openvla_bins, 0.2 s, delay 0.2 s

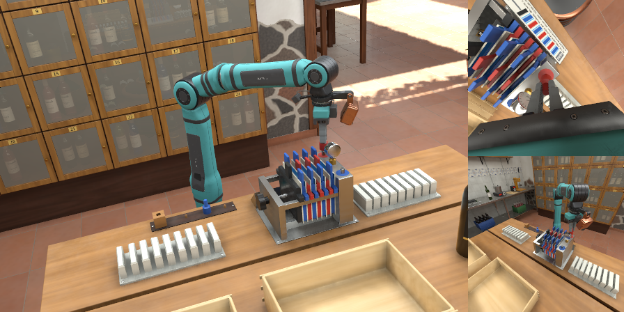R 290 -59 1538, 11 88 47, 24 -48 84, 12. Base. Camera 1829, -12 -88 -46

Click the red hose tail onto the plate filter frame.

128 131 130 128 128 128 0 128 128 128
